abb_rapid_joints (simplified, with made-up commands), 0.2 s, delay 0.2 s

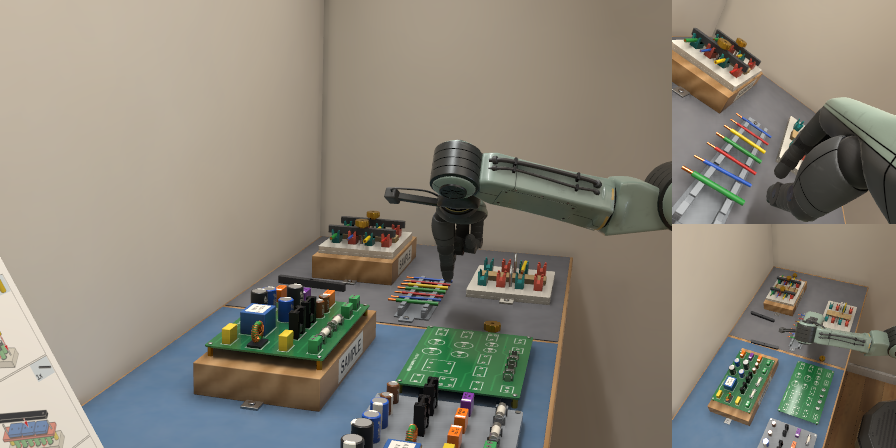R joints -19 30 72 -53 -110 92, 659 18 934, 4 -24 -97, 3 -97 24, 0, tips 20 42 149, 22 71 151, 8 52 90, -14 48 80. Torso joints 707. Base. Camera 399 1483 1320, 30 -93 -21, -95 -31 2
MoveAbsJ [-19.3,30.2,72.4,-52.6,-109.8,92.2], v10, fine, tool0;
g_MoveTo 0.5;
Set_thumb [19.5,41.8,148.9];
Set_index [21.7,70.5,150.5];
Set_middle [7.9,52.2,90.0];
Set_ring [-13.6,48.3,80.3];
Set_torso [706.9];
Set_base [0.0,0.0,0.0];

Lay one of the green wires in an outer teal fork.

MoveAbsJ [-20.0,34.9,60.3,-49.9,-111.0,102.8], v300, fine, tool0;
g_MoveTo 0.0;
Set_thumb [19.5,42.4,148.6];
Set_index [21.4,71.2,150.1];
Set_middle [7.8,52.2,90.3];
Set_ring [-13.6,48.3,80.6];
